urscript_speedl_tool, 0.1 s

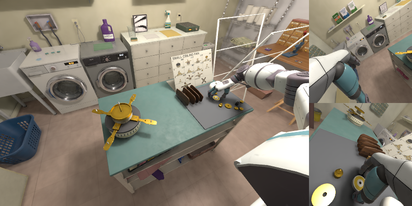R 510 657 697, 0 100 1, -100 0 8, 64, tips 22 16 154, 30 100 155, 6 100 155. L -592 127 59, 0 100 0, 42 0 -91, 119, tips 21 14 152, 30 -130 154, 6 -130 154. Base. Head -25 46. Camera 685, 0 72 69, 100 0 0

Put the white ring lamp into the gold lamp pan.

speedl(in_tool([0.000, 0.000, 0.009, 0.00, 0.00, 0.00]), a=5) # right
rq_move(133) # right
set_thumb([0.000, 0.025, 0.000]) # right
set_index([0.000, -0.026, 0.000]) # right
set_middle([0.000, -0.020, 0.000]) # right
speedl(in_tool([0.000, 0.000, 0.000, 0.00, 0.00, 0.00]), a=5) # left
rq_move(0) # left
set_thumb([0.000, 0.000, 0.000]) # left
set_index([0.000, 0.000, 0.000]) # left
set_middle([0.000, 0.000, 0.000]) # left
set_base([0.000, 0.000, 0.00])
set_head([0.00, 0.00])
